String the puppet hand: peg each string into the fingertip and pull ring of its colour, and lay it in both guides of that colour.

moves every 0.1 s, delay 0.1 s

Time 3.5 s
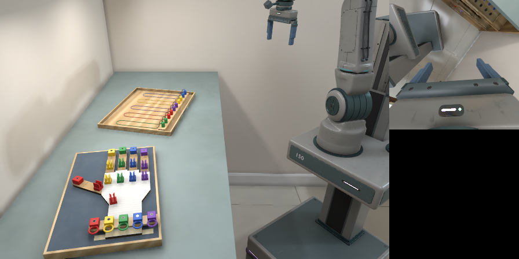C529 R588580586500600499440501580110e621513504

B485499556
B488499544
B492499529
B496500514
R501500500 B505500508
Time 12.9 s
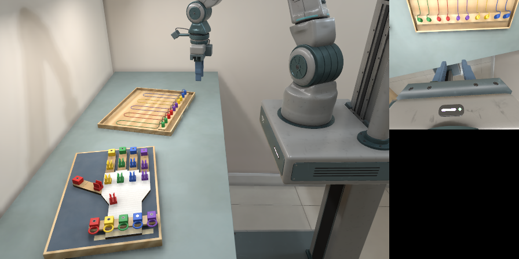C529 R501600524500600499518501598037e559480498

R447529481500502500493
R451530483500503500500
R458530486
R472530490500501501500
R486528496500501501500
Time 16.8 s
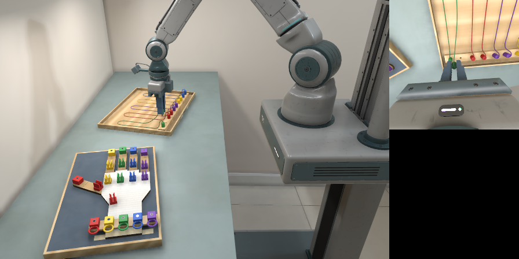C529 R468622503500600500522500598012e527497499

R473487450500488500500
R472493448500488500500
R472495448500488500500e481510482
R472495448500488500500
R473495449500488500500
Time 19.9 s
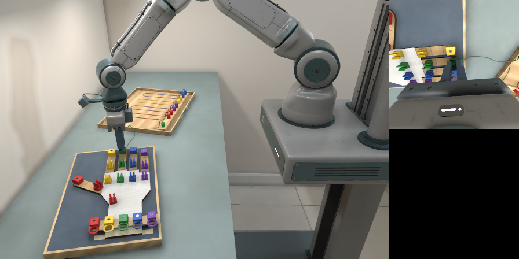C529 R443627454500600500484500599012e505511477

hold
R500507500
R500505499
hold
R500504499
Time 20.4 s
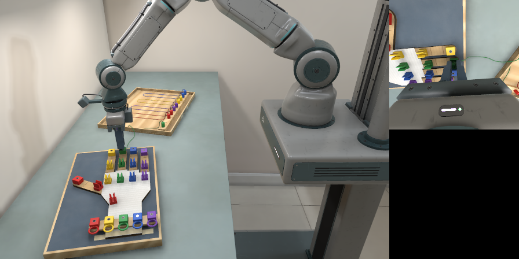C529 R443628454500600500484500599012e505511477

hold
hold
R500504500500500500512
hold
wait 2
R501492500
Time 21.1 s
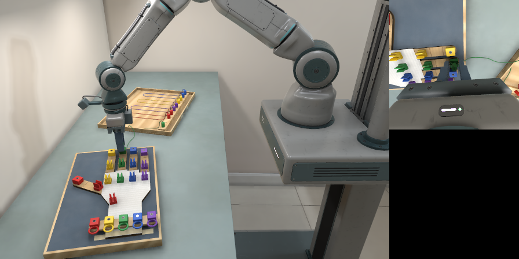C529 R443629454500600500484500599024e505512477

R501479500
R501477500500500500484
R501487500e505494505
Re501500505
hold
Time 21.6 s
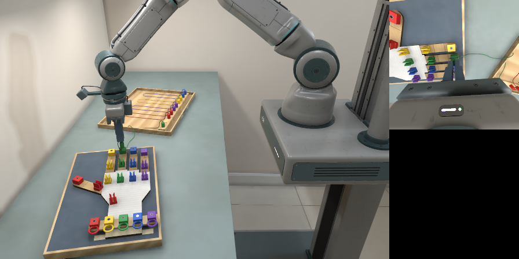C529 R443621453500600500484500599005e508508477

R500503500
R500507500
R499510500
R500510500
R501509500
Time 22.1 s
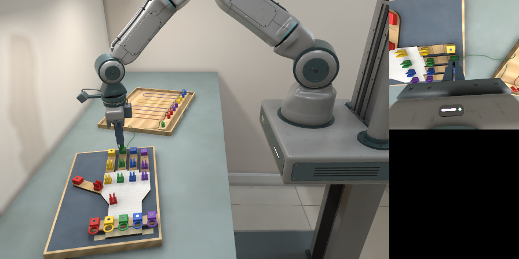C529 R443624453500600500484500599005e507509478

R501511500
R500512500
hold
R500508500
hold
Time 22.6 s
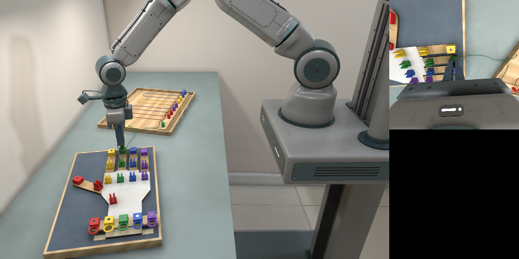C529 R443625453500600500484500599005e506510477

hold
hold
R499500500
R500492501
R502486504
R507483511499500501504
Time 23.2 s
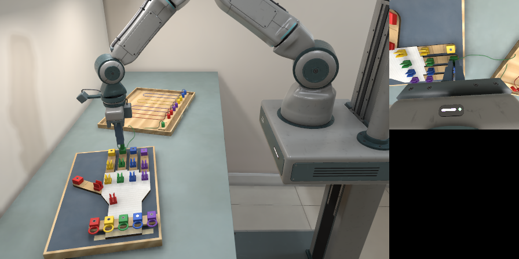C529 R443623454500600500484500599005e507509478

R514484525500503500500
R521484538500507500505
R528491547500510500500
R531500553500513500505
R532505555500515500500
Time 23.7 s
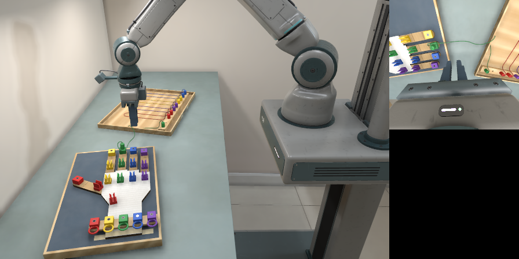C529 R453616472500600500495500600018e517500485

R531506555500515500505
R531507552500514500500e519495524
R527509546500513499500
R518517532500509499500
R509524517
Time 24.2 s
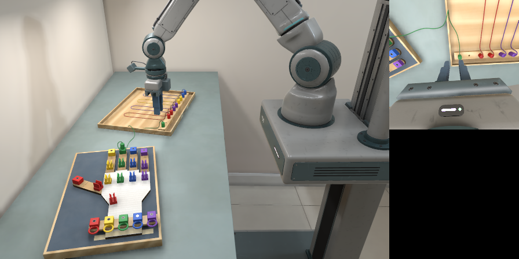C529 R468620499500600500521500598023e527495497

R504522506500501500500
R501514501
R500507500
R500504500
R500502500
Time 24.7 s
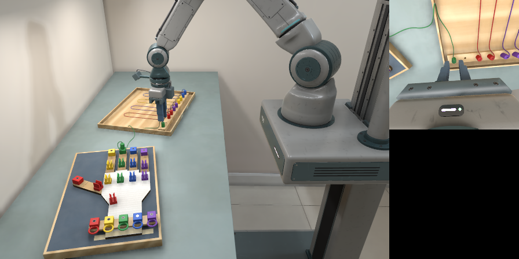C529 R470629502500600500523500597023e524500500

hold
hold
R500506499
R500513499500499500500
R500515500
R499512500
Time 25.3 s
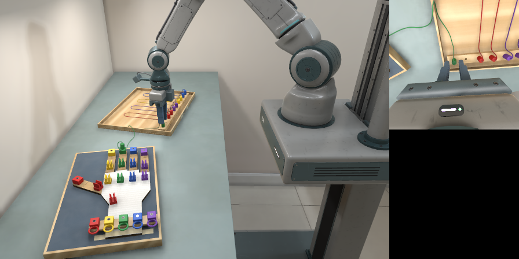C529 R470632501500600500522500598023e522502500

R500507500
hold
hold
R500500500500500500478
hold
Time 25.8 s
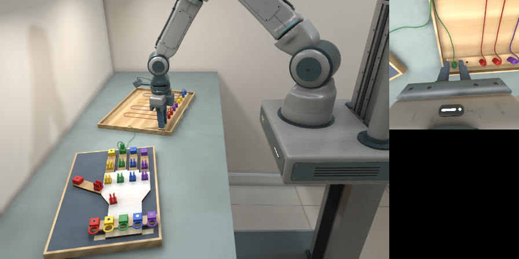C529 R470635501500600500522500598023e520504500

hold
hold
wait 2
R500492500
R500485499
R499481496
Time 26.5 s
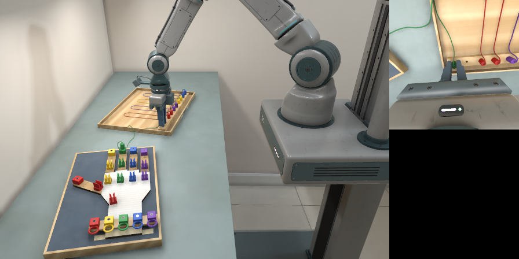C529 R470633501500600500522500598012e521503500

R496480492
R491469485
R487456479
R486446477500497500500
R486442478500495501500e521478485
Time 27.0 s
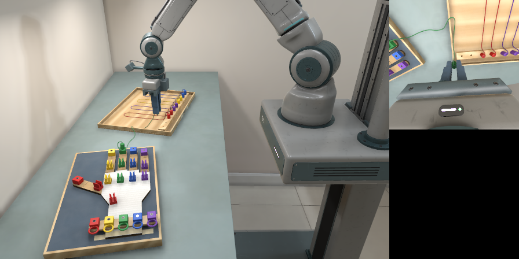C529 R465615494500600500521500598012e527495495

R486440479500494504500e525477486
R487439480500493507500e527477484
R487439481501493510500e530477482
R486439481501494511500
R486439481501494510500
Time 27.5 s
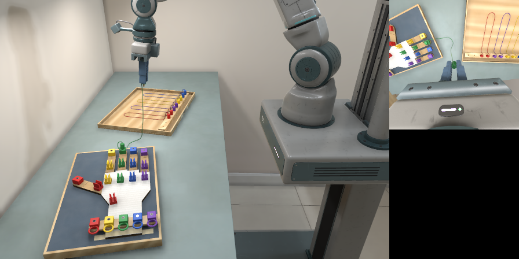C529 R458583483488599500509501600012e541482486

R486439481501493508500
R486439480501493508500
R486440479501494507500
R488441476502493507500
R489444470503493506500
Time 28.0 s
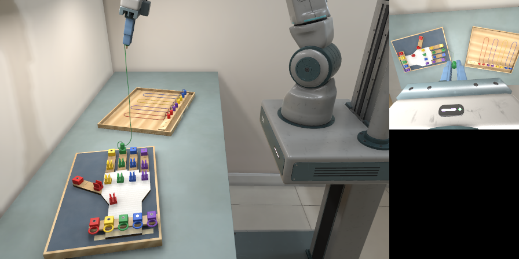C529 R451550472473596500497499600012e552475477

R491449462503492504500
R494456455503492503500
R498467447501494501500
R502477440500497498500e487503491
R507491437500499496500e481506491
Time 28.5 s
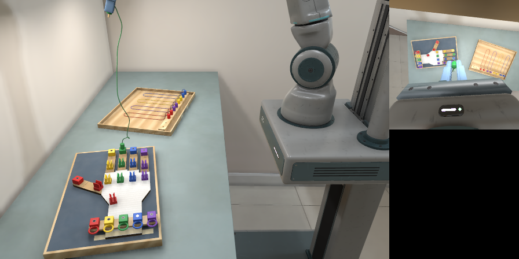C529 R448526448468595500485495599012e553474470

R508504437500500494500
R511513437500500493500
R513519438499500492500
R513523440499500492500
R513523441499500492500
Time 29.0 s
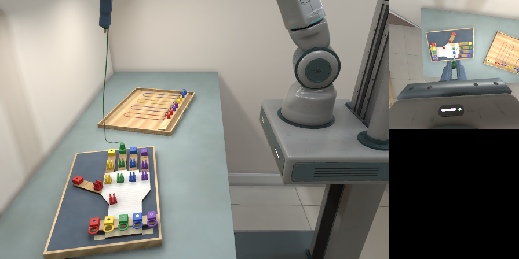C529 R454531414480598500484497599012e542478462

R514523440500500492500
R514523440500500492500
R512526445499500492500
R510530453499500494500
R506535468499500497500e482516485
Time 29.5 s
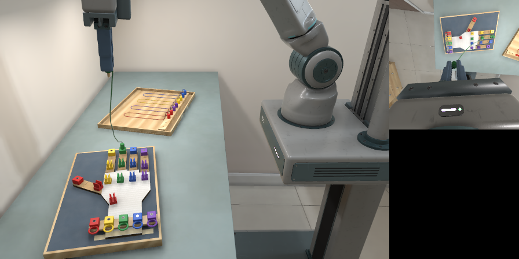C529 R462545383495600500484499599012e528487447

R502539481
R498538491
R496533494500500502500
R494526495500500503500
R493521497500500504500
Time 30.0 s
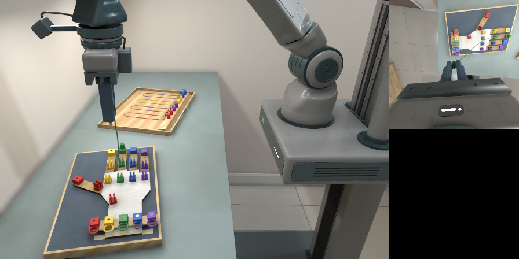C529 R462564375495600500484499599012e522494442

R492519498500500504500
R492520498500499504500
R492520497500500504500
R494520496500500503500
R500525494500500500500
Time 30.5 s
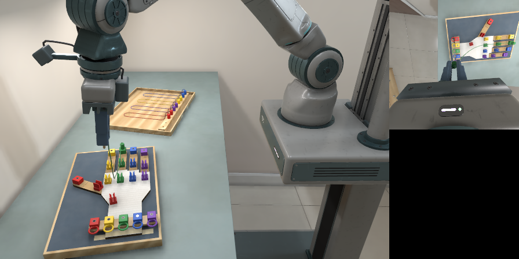C529 R457575373488599500484498599012e519496440

R504530493500500496500
R505528493500500495500
R505521494499500496500
R504510497499500498500
R502503500500500499500
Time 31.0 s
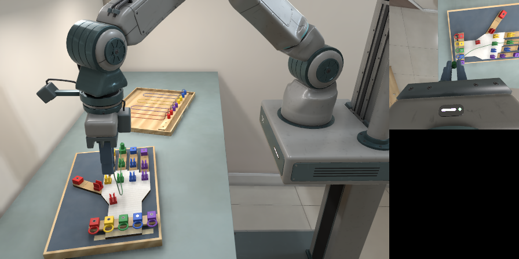C529 R460588370494600500484499599012e515502437

hold
hold
R500499500
hold
hold
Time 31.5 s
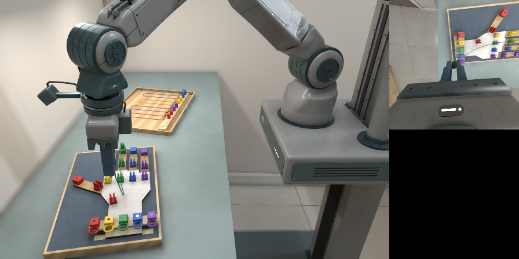C529 R460588370494600500484499599012e515502436

hold
hold
R500506498500498499500
R499515495500494499500e490511499
R498528490500489498500
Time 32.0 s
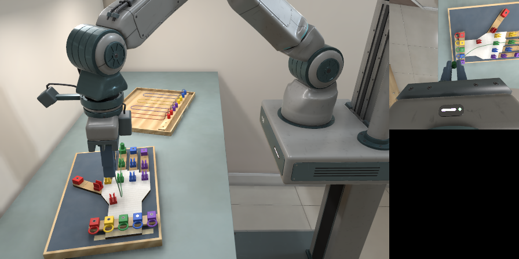C529 R460590369495600500481499598012e514503436

R498537489500485497500
R499539493501481497500
R499534502501477497500
R501524511500475498500
R501515517500475500500
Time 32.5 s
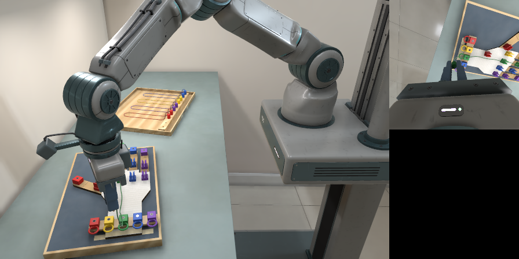C529 R459608367500600500449500586012e506515434

R501511520500475500500
R501510521500476500500e494502521
R500512522500483500500
R499513520500490500500
R499512512
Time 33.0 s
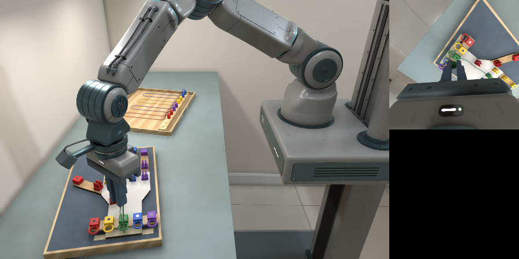C529 R459614378500600499420500560012e503516443

R500511504
R500508501500500500500
R500504500
hold
R500500500
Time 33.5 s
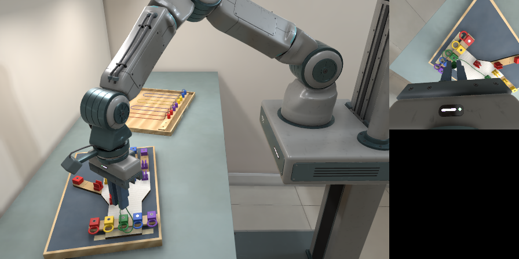C529 R459619380500600500419500558012e501518445

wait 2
R500507499
R500514498
R499515499
R499511499
R500509500
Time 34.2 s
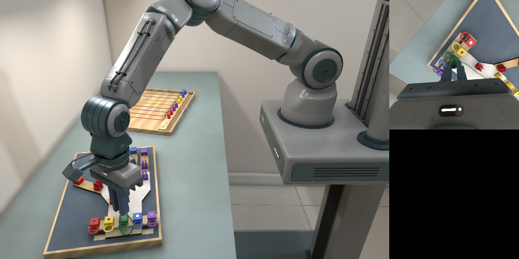C529 R459623379500600500419500558012e500520444

R501507500
R501505501
hold
hold
R501505501
R500508501
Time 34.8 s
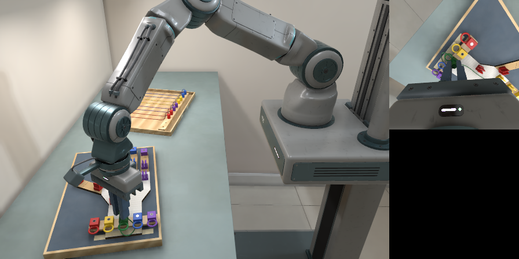C529 R459625379500600499419500558012e500521443

R500510501
R500512501
hold
hold
R501507501
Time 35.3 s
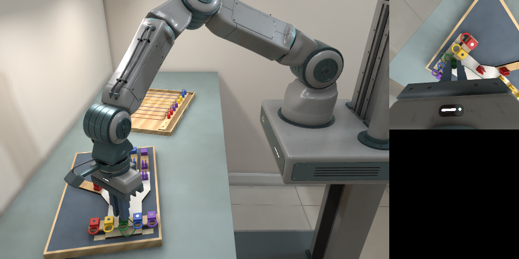C529 R459626379500600499419500558012e500522443

R501505501
hold
hold
R501505501501500499512
hold
hold
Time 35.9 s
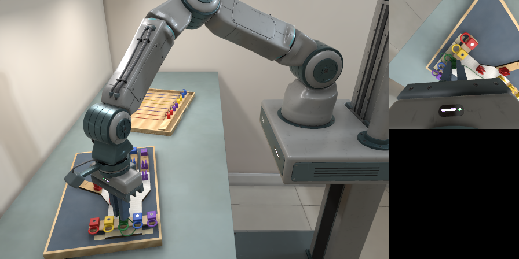C529 R459626379500600500419500558014e500522443

hold
R500491500
R499479499
R500477500500500500484e504490506
R501487501
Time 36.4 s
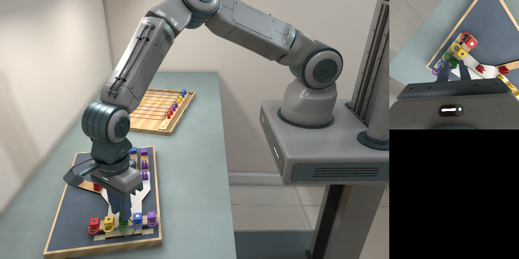C529 R459624379500600500419500558024e500520443

hold
hold
R500503500
R500508500
R500511500
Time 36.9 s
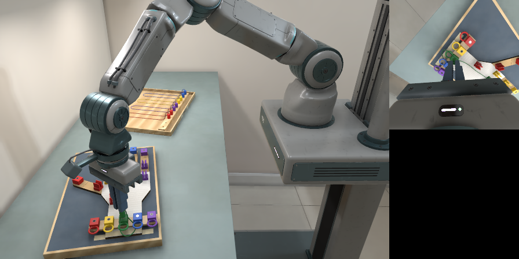C529 R459621379500600500419500558005e501519444

R500510500
R500510500
R500512500500500500500
R500510500
hold
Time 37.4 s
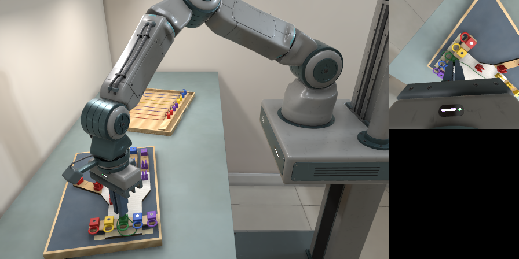C529 R459624379500600500419500558005e500521443

hold
hold
R500501500
R500493501
R500486505
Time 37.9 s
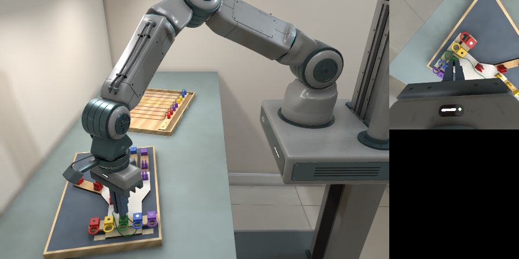C529 R459624379500600500419500558005e500521443

R502482513
R504482529500503500500
R505484545500507500504e511475534
R506490557500512500500e513475539
R507498562500515500504e515478538
